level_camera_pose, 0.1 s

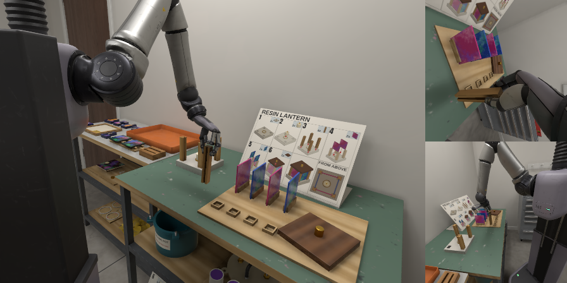R -5 264 717, -12 94 -31, 92 -1 -38, 17, tips 14 28 105, 18 58 108, 3 57 107, -9 34 56. Base. Camera 438, 1 31 95, 100 -4 0
R499566429488594469592499462017t500500500i500500500m500500500r500500500 B500500500

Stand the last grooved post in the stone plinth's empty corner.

R488564446498594467599498490002t500509497i500495499m500495499
